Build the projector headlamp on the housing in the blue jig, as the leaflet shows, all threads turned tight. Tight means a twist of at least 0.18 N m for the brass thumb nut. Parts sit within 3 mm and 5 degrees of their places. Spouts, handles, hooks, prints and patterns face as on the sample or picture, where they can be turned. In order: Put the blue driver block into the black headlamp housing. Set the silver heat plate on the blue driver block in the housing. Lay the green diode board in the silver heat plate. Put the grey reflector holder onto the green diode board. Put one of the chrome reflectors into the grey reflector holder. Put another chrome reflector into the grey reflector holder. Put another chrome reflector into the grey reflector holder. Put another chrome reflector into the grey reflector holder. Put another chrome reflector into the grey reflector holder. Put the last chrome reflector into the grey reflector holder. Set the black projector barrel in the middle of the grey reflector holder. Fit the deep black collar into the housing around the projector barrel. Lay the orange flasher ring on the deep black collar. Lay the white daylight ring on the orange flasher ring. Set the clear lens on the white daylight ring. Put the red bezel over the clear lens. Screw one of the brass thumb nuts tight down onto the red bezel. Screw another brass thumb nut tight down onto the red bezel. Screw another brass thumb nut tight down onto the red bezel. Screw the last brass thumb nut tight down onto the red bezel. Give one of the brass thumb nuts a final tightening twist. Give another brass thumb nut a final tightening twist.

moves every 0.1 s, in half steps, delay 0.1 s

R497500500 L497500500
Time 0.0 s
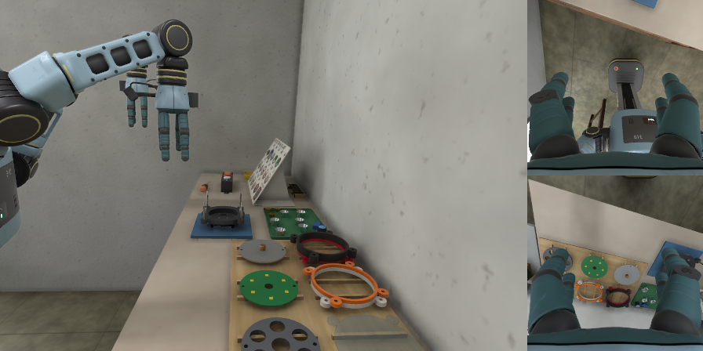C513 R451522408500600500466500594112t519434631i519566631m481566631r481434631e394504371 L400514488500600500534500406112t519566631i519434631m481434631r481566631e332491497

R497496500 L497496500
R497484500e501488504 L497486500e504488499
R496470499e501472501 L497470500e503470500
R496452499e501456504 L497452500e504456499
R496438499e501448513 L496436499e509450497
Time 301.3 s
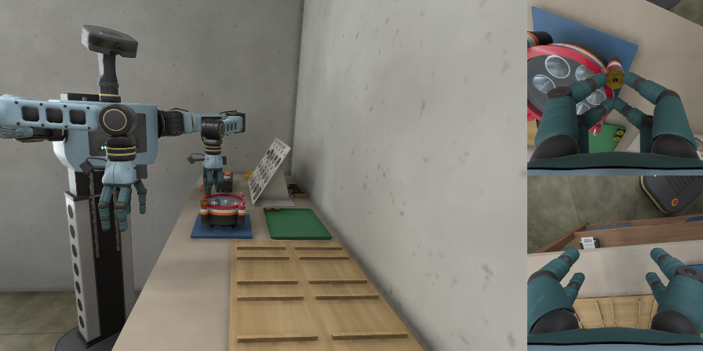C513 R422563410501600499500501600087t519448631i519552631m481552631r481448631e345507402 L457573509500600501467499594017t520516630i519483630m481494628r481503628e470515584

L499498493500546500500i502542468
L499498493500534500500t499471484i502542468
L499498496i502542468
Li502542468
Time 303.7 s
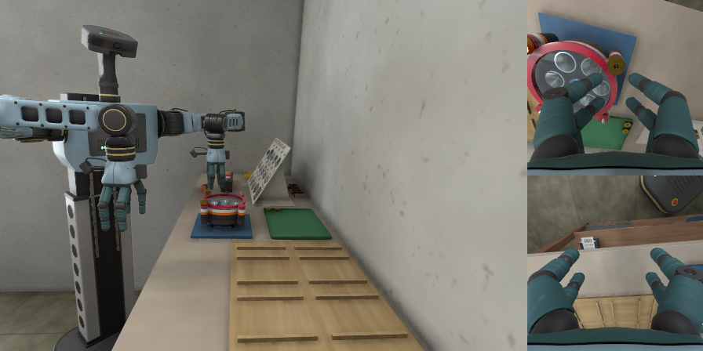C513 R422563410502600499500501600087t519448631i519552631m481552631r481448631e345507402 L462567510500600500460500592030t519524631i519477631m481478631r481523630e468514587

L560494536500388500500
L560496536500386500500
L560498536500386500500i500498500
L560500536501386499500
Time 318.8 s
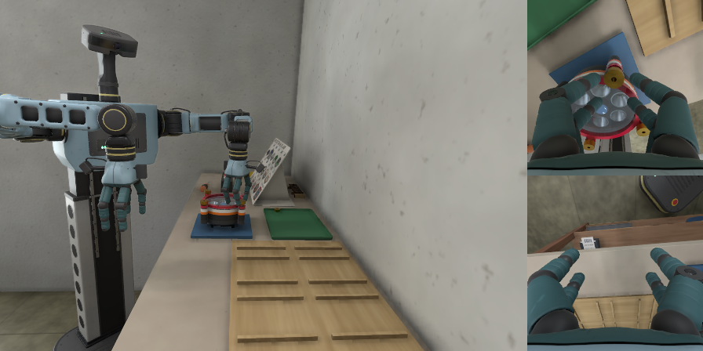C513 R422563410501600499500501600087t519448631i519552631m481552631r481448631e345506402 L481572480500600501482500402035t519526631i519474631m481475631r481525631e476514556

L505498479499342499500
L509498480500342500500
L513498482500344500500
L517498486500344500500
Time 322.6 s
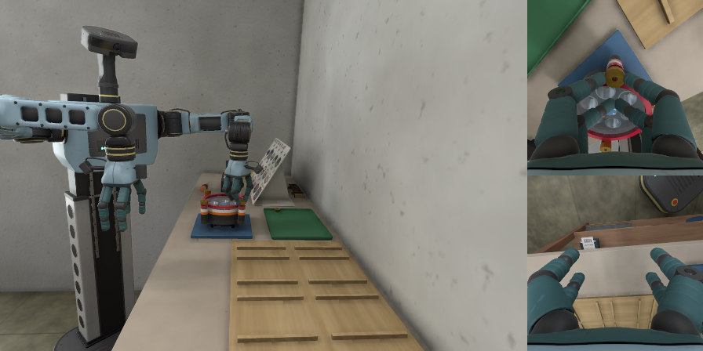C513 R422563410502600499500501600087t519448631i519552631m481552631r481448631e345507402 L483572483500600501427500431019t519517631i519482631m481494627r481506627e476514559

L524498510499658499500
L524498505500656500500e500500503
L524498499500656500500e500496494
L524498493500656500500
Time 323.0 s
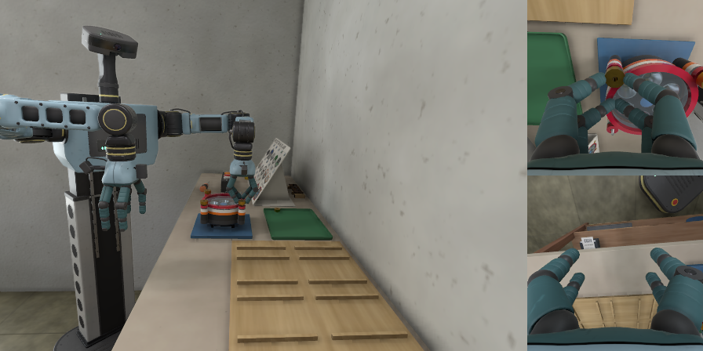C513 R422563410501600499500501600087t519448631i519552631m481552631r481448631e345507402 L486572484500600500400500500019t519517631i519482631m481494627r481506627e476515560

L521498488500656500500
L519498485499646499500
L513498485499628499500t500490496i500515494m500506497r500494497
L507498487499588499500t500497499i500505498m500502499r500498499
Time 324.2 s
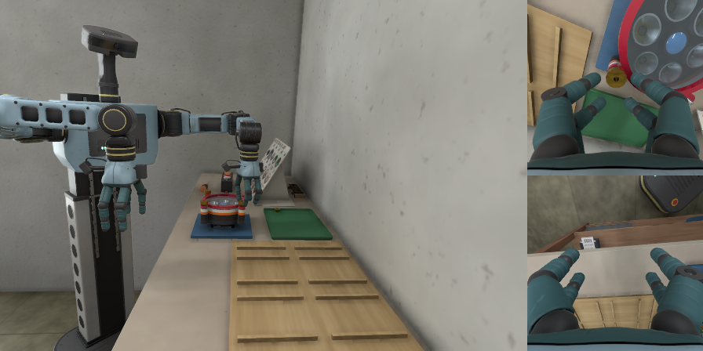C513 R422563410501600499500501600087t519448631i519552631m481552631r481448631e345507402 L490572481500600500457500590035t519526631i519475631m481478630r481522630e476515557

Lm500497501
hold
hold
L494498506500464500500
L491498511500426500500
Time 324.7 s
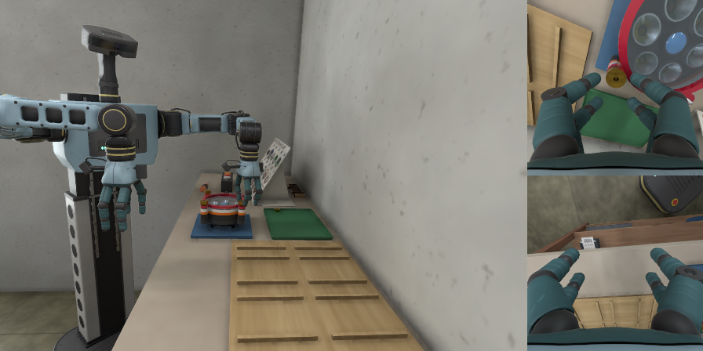C513 R422563410501600499500501600087t519448631i519552631m481552631r481448631e345507402 L490572481500600500457500590035t519526631i519475631m481475631r481525631e476515557

L484498515500388500500
L480500517500364500500e500494511
L476500512500352500500
L474498508500346500500
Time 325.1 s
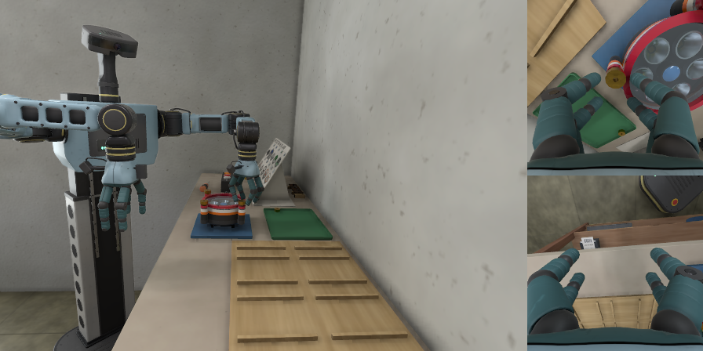C513 R422563410501600499500501600087t519448631i519552631m481552631r481448631e345506402 L488572483500600500409500541035t519526631i519475631m481475631r481525631e476514559

L475498502500344500500
L475498500500344500500
L475500494500342500500
L476500490500342500500e500494483
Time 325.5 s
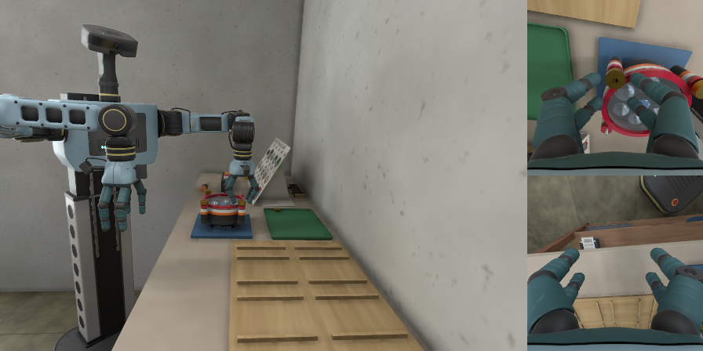C513 R422563410501600499500501600087t519448631i519552631m481552631r481448631e345506402 L484572483500600500405500469035t519526631i519475631m481475631r481525631e476514560

L479498484500342500500
L485498481500342500500
L489498477500344500500
L495498477500344500500
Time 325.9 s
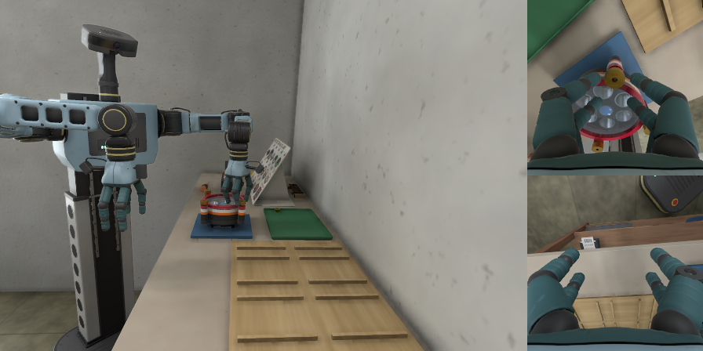C513 R422563410501600499500501600087t519448631i519552631m481552631r481448631e345506402 L482572480500600501472500404035t519526631i519475631m481475631r481525631e476514557

L499498476499344499500e499494470
L503498477499342499500e498490475
L509498480499342499500
L513500482500342500500
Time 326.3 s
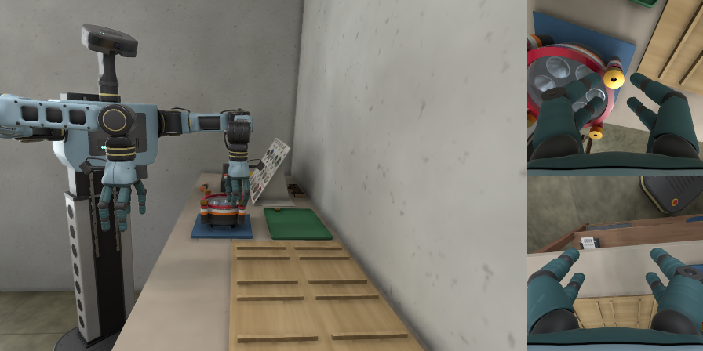C513 R422563410501600499500501600087t519448631i519552631m481552631r481448631e345507402 L482572477500600500555500416035t519526631i519475631m481475631r481525631e476513553

L517498486500342500500
L520500492500344500500
L521500496500344500500
L523498500500346500500
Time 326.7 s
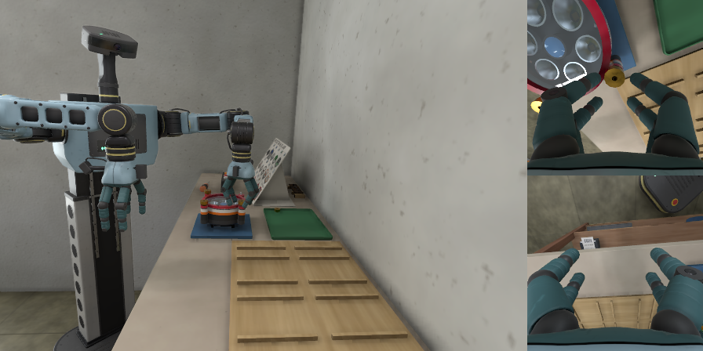C513 R422563410502600499500501600087t519448631i519552631m481552631r481448631e345507402 L485572475500600500599500487035t519526631i519475631m481475631r481525631e475513551

L521498505500354500500
L517498509500372500500t500494500i500506500m500506500r500495500
L511498509499410499500t500488500i500512500m500512500r500489500
Lt500491500i500509500m500508500r500492500
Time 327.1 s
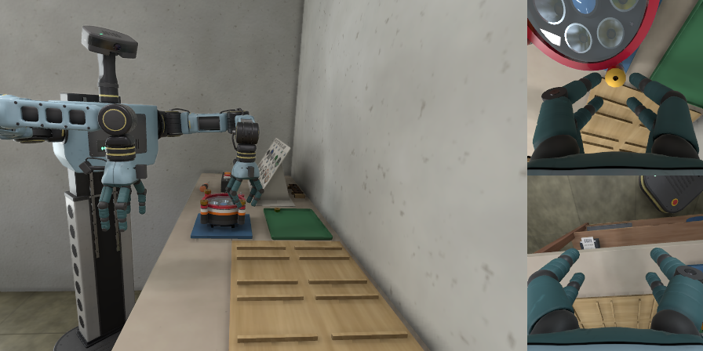C513 R422563410501600499500501600087t519448631i519552631m481552631r481448631e345507402 L488572475499600500586501551030t519523631i519477631m481477631r481523631e475513551

Lt500496499i500506498m500507498r500494499
L499500501500494500500t500494497i500512495m500510496r500490496
Lt500489495i500520491m500516492r500484493
hold
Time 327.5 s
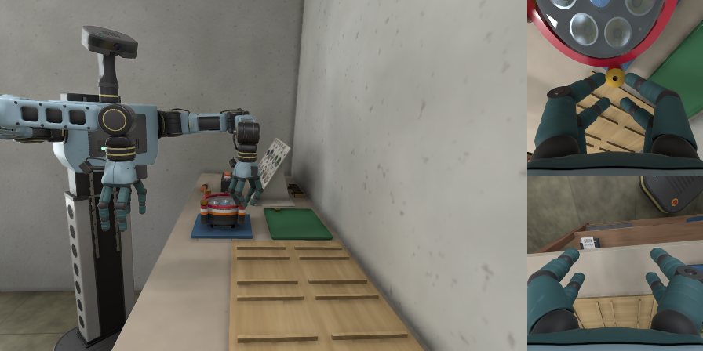C513 R422563410501600499500501600087t519448631i519552631m481552631r481448631e345507402 L489572475500600500578500562021t519518631i519482631m481488629r481513629e475513551

Lt500487495i500520492m500511495r500489495
Lm500507497r500493497
hold
Lt500490497i500517494m500504499r500496499
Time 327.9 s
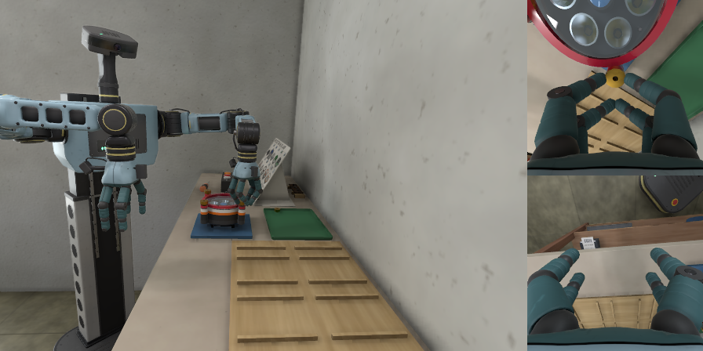C513 R422563410501600499500501600087t519448631i519552631m481552631r481448631e345507402 L489572475500600500578500562020t519518630i519482631m481493627r481507627e475513551

Lt500494498i500511497m500499501r500501501
Lt500495499i500509498m500497502r500503502
L497498500500506500500
L493498498500536500500e499492493
L487500496500572500500r500501500
L482500495500608500500
L477500497500634500500
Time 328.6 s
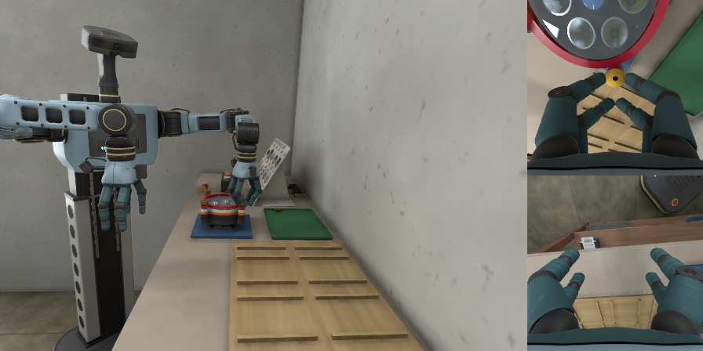C513 R422563410501600499500501600087t519448631i519552631m481552631r481448631e345507402 L488572475499600500587501550020t519518631i519482631m481492628r481509629e475512551

L476500501500648500500t500493498i500512496m500502499r500498499
L474500505500654500500t500492497i500514495m500504498r500496498
L476500510500656500500t500490497i500516494m500506498r500494498
L479500515500656500500t500490496i500518493m500506497r500494497
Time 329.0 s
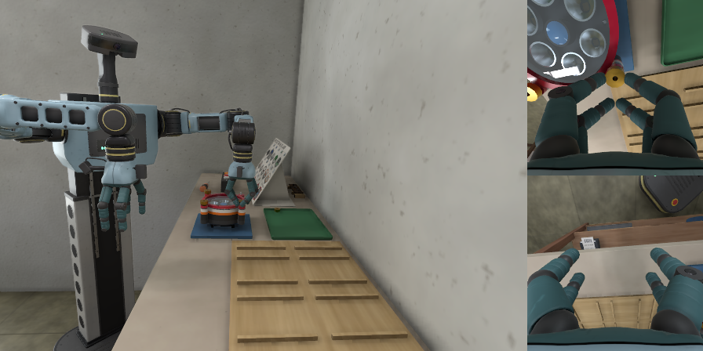C513 R422563410502600499500501600087t519448631i519552631m481552631r481448631e345507402 L485572475499600500597501476020t519518631i519482631m481493628r481508628e475513551

L483500520500658500500t500488496i500520492m500507497r500493497e501500516
L486500522500658500500i500521491m500508496r500492496
L491498525500658500500
L497498525500658500500
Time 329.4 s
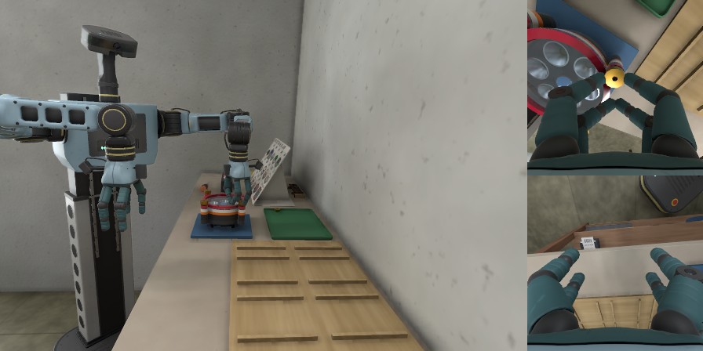C513 R422563410502600499500501600087t519448631i519552631m481552631r481448631e345506402 L482573477499600500546501411019t519517630i519482631m481494627r481506627e476513553

L502500525500658500500
L507500524500656500500
L512500521500656500500e500500517
L518498519500656500500
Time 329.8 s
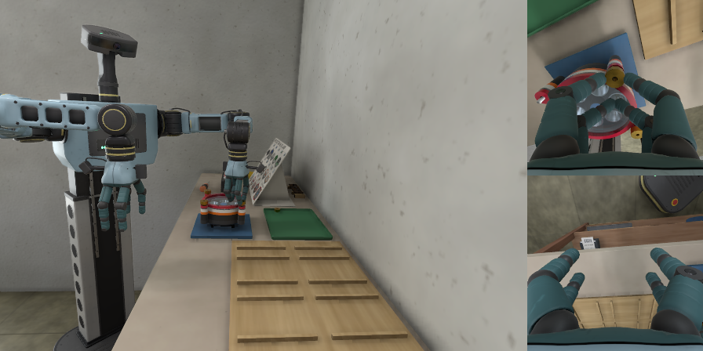C513 R422563410502600499500501600087t519448631i519552631m481552631r481448631e345506402 L482573482500600501453501412019t519517630i519482631m481494627r481506627e476514558

L520498514500658500500
L522498509500658500500
L524500505500658500500
L524500499500658500500
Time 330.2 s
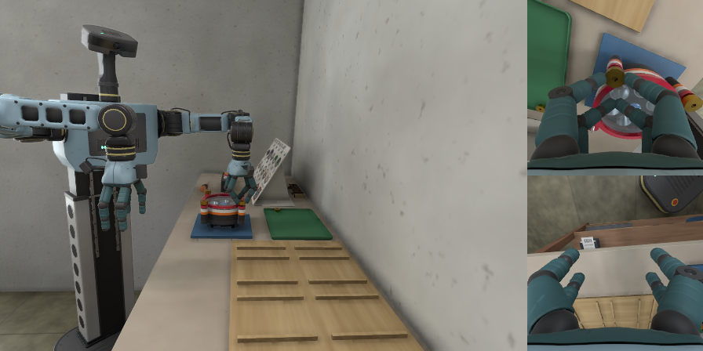C513 R422563410501600499500501600087t519448631i519552631m481552631r481448631e345506402 L485573484500600500402500478019t519517630i519482631m481494627r481506627e476515560

L524498493500658500500e500500489
L521498488500654500500e500498483
L516498485500644500500e500498480
L513500485500628500500t500491497i500515494m500505497r500495497e500502480
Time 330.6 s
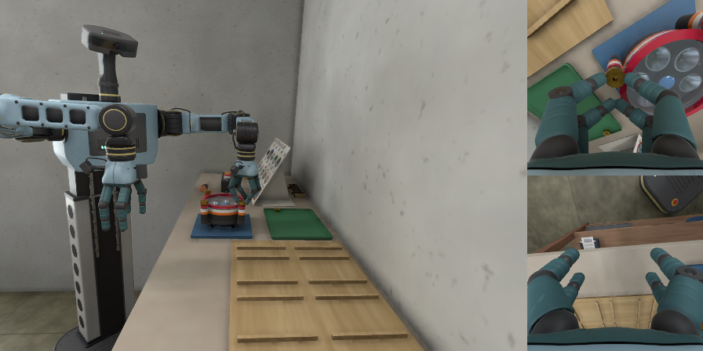C513 R422563410501600499500501600087t519448631i519552631m481552631r481448631e345506402 L489573483500600500420500559019t519518631i519483631m481494627r481506627e476515558

L507500487500590500500t500497499i500505498m500502499r500498499e500502483
Lt500501500i500499500m500499500r500501500
Lt500503500i500497500m500497500r500503500
Lt500505500i500495500m500495500r500505500
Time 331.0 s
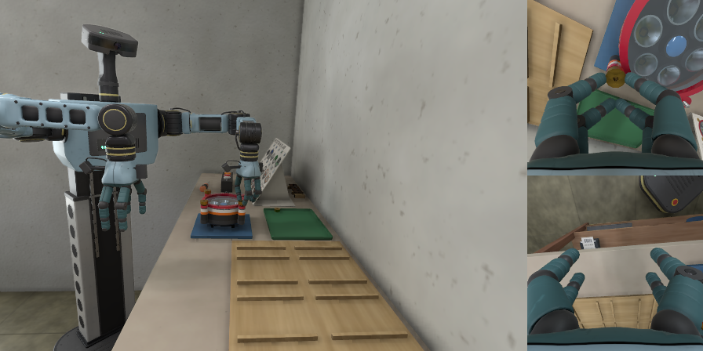C513 R422563410501600499500501600087t519448631i519552631m481552631r481448631e345506402 L490573481500600500456500590022t519519631i519481631m481493627r481508627e476515557

Lt500508500i500492500m500486502r500513502
L499498501t500506500i500495500m500485503r500514503
Lt500502500i500497500m500487503r500512503
Lm500492502r500508502
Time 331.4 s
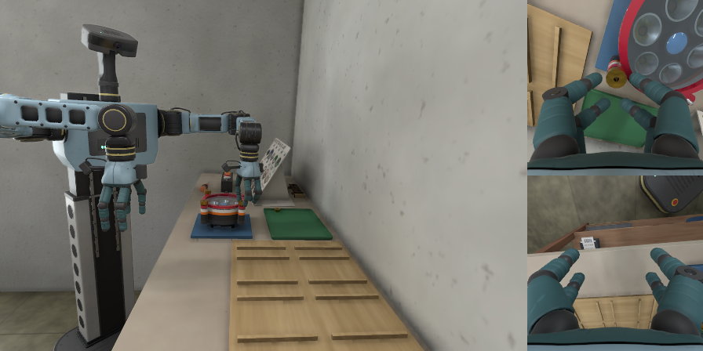C513 R422563410501600499500501600087t519448631i519552631m481552631r481448631e345506402 L490573481500600500457500590035t519527631i519475631m481481629r481519629e476515557

hold
hold
L494498506499464499500
L491498511499426499500m500499500
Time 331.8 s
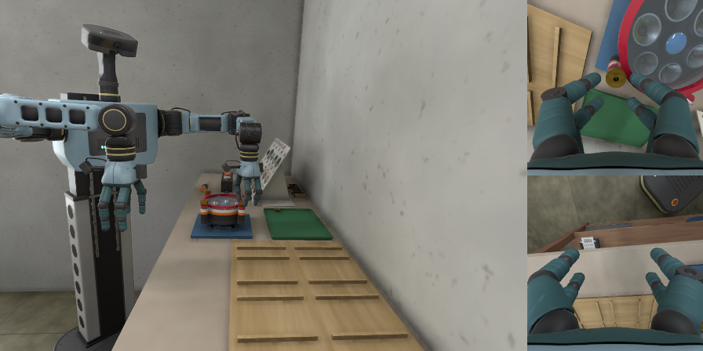C513 R422563410501600499500501600087t519448631i519552631m481552631r481448631e345506402 L490573481500600500457500590035t519526631i519475631m481476631r481524631e476515557

L484498515499388499500
L480500517500366500500
L476500512500352500500e500496506
L474500508500346500500e500496503
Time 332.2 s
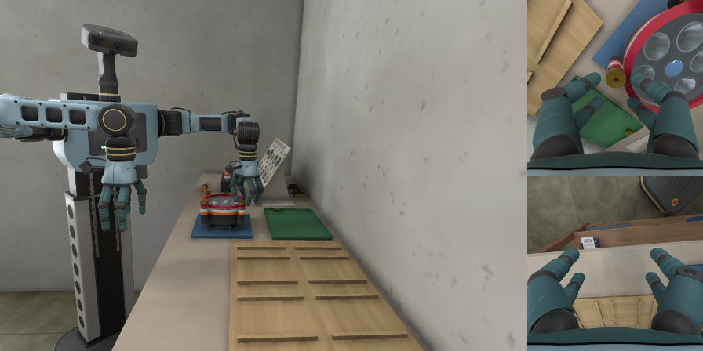C513 R422563410501600499500501600087t519448631i519552631m481552631r481448631e345506402 L488573483501600500414501551035t519526631i519475631m481475631r481525631e476515559

L475498502500344500500e499492501
L475498500499344501500
L475498494499342501500
L478498488500342500500
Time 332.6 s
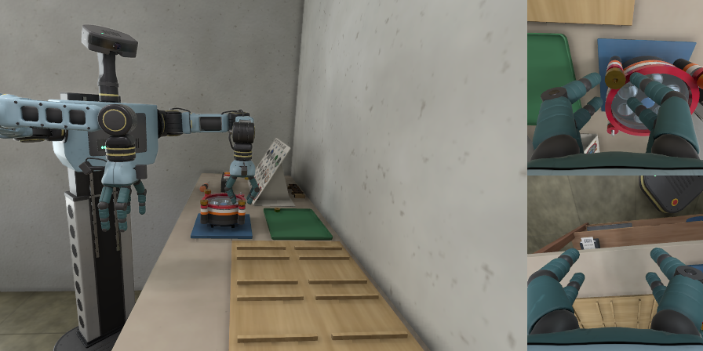C513 R422563410501600499500501600087t519448631i519552631m481552631r481448631e345507402 L484573484500600500405500469035t519526631i519475631m481475631r481525631e476514560

L480498483500342500500
L483498480500342500500
L488498479500344500500e500496475
L493498479500344500500e499490473
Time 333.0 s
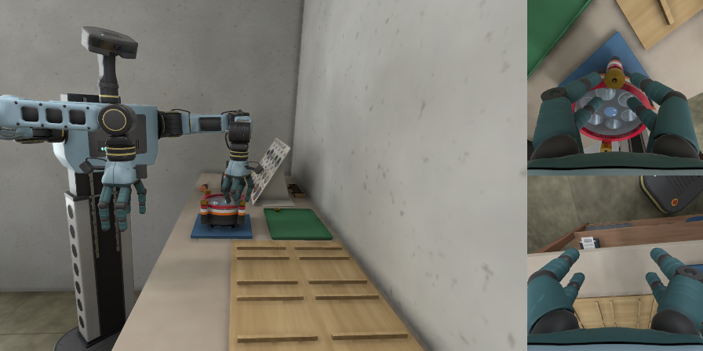C513 R422563410502600499500501600087t519448631i519552631m481552631r481448631e345507402 L482573481500600501453500412035t519526631i519475631m481475631r481525631e476514557

L500500477499344499500e499490473
L503500477499342499500
L510498479499342499500
L513498482500342500500
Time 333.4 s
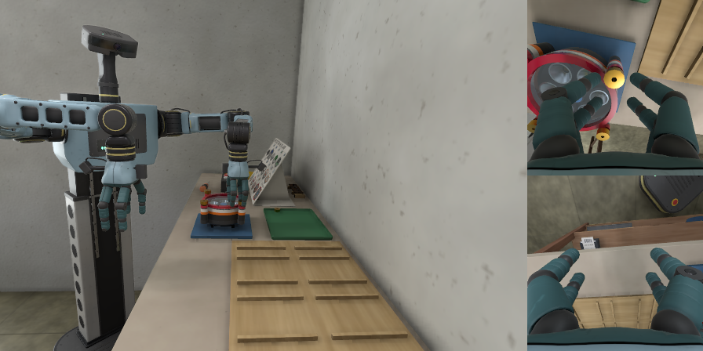C513 R422563410501600499500501600087t519448631i519552631m481552631r481448631e345506402 L482573477500600500545500411035t519526631i519475631m481475631r481525631e476513553

L517498486500342500500
L520498492500344500500
L521498496500344500500
L523498500500346500500
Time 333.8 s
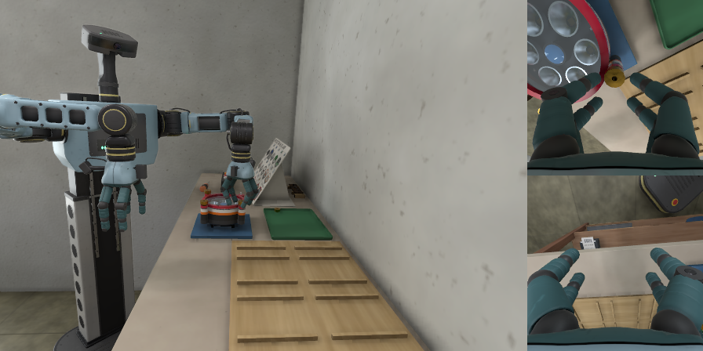C513 R422563410501600499500501600087t519448631i519552631m481552631r481448631e345506402 L484573475499600500594501466035t519526631i519475631m481475631r481525631e475513551

L521500505499354499500e500494494
L518500507499372499500t500494500i500506500m500505500r500495500
L511498509499410499500t500488500i500512500m500511500r500489500
L506498506500450500500t500493500i500506500m500506500r500494500
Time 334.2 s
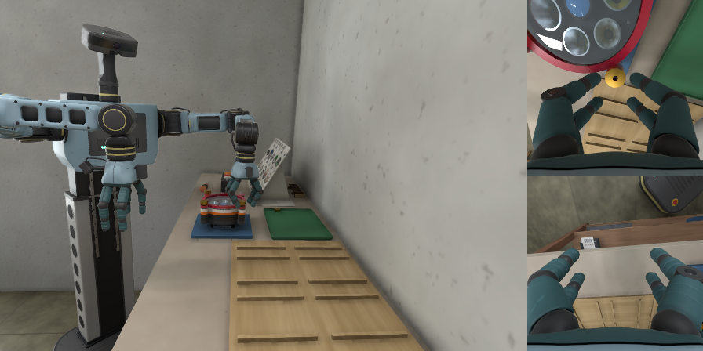C513 R422563410501600499500501600087t519448631i519552631m481552631r481448631e345506402 L488573475500600500590500544033t519525631i519476631m481476631r481524631e475512551

Lt500496499i500507499m500507499r500494499
Lt500493497i500513495m500511496r500490496
Lt500489495i500520492m500517493r500483493
Li500519492m500514494r500486494
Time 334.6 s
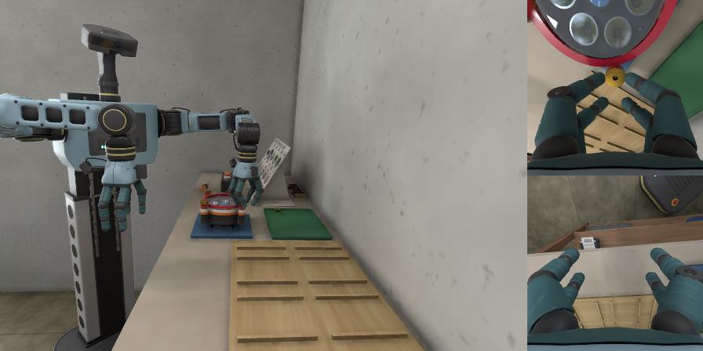C513 R422563410501600499500501600087t519448631i519552631m481552631r481448631e345506402 L489572475500600500578500562021t519519631i519481631m481485630r481515630e475512551

Lt500487496i500521492m500511496r500489496
Li500520492m500507498
hold
Lm500507497
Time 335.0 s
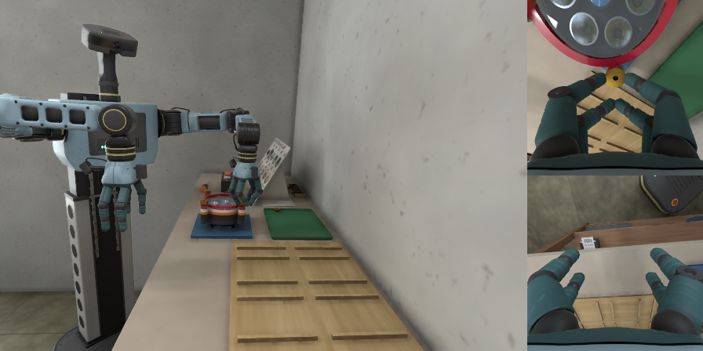C513 R422563410501600499500501600087t519448631i519552631m481552631r481448631e345506402 L489573475500600500578500563019t519518631i519482631m481494627r481506627e475512551

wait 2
L493500498500536500500
L486500497500574500500
L480500497500612500500
L477500497500636500500
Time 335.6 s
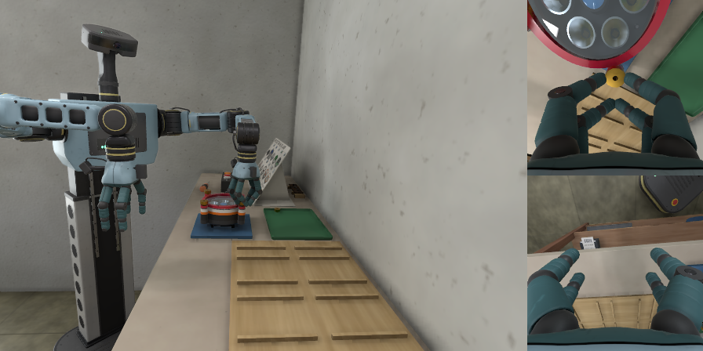C513 R422563410501600499500501600087t519448631i519552631m481552631r481448631e345506402 L488573475500600500587500550019t519517631i519482631m481494627r481506627e475512551

L475500500500648500500
L474500505500654500500
L476500512500656500500e500498506
L479500515500656500500
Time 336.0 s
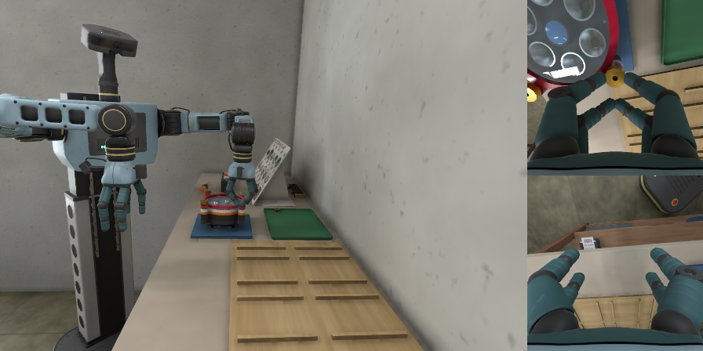C513 R422563410502600499500501600087t519448631i519552631m481552631r481448631e345506402 L485573475500600500597500476019t519517631i519482631m481494627r481506627e476513551

L483500520500656500500
L486498522500658500500
L491498525500658500500
L497500525500658500500
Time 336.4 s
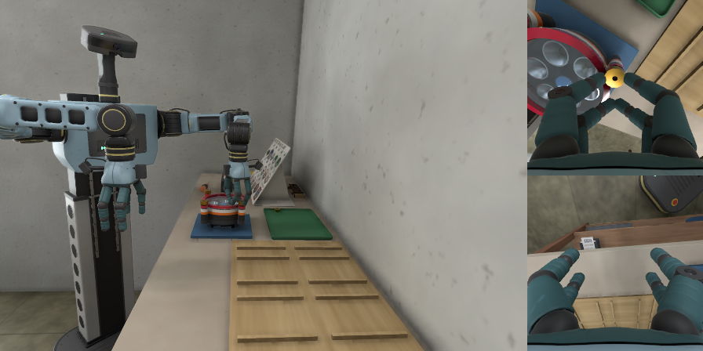C513 R422563410502600499500501600087t519448631i519552631m481552631r481448631e345507402 L481573478500600500536500407019t519517631i519482631m481494627r481506627e476513554

L502500525500658500500
L507500524500658500500e500498520
L512500521500658500500
L518498519500656500500
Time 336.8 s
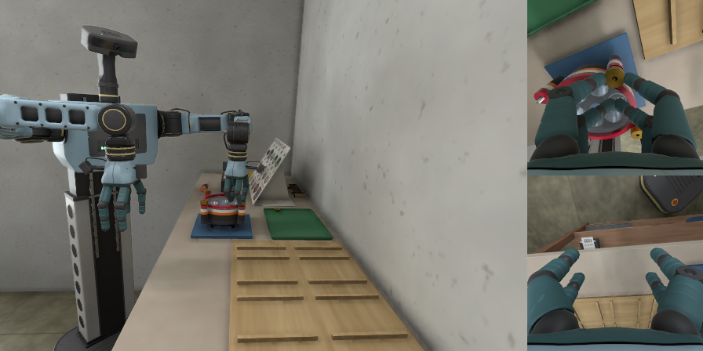C513 R422563410502600499500501600087t519448631i519552631m481552631r481448631e345507402 L482573482500600500452500412019t519517631i519482631m481494627r481506627e476514558

L521498513500656500500
L522500509500656500500
L524500505500658500500
L524500499500658500500
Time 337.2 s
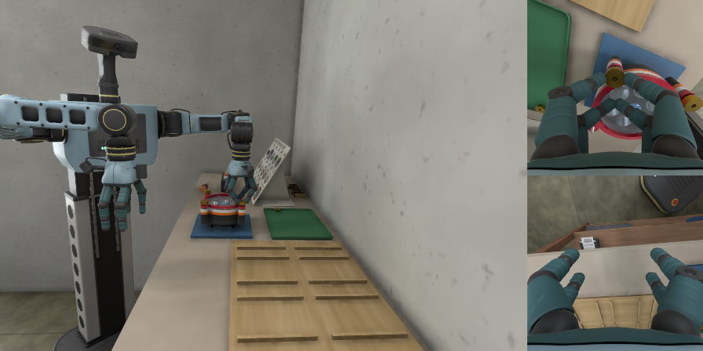C513 R422563410501600499500501600087t519448631i519552631m481552631r481448631e345507402 L485573484500600500402500478019t519517631i519482631m481494627r481506627e476515560

L524500493500658500500e500498492
L521498488500656500500
L516498485499646499500
L513500485499628499500t500491496i500516494m500505497r500495497
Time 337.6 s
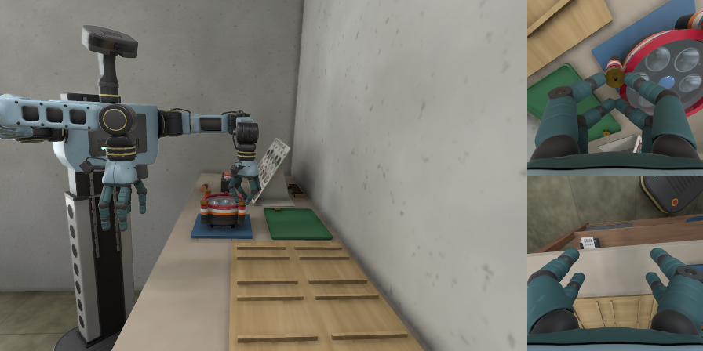C513 R422563410501600499500501600087t519448631i519552631m481552631r481448631e345506402 L489573483500600500420500560019t519517631i519482631m481494627r481506627e476515558

L507500487499588499500t500497499i500505498m500502499r500498499
Lt500501500i500499500m500499500r500501500
L499498496501520499500t500503500i500496500m500497500r500503500
Lt500504500i500495500m500495500r500505500
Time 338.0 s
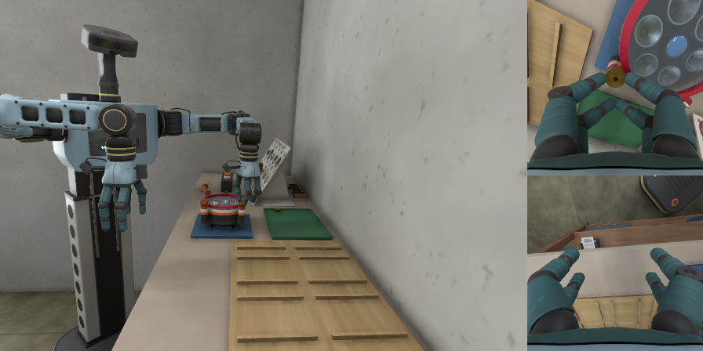C513 R422563410501600499500501600087t519448631i519552631m481552631r481448631e345506402 L490573482500600499454500589021t519519631i519481631m481493627r481507627e476515557

Lt500508500i500492500m500486502r500513502
Li500495500m500486503r500514503
Lt500503500m500487503r500512503
Lr500508502
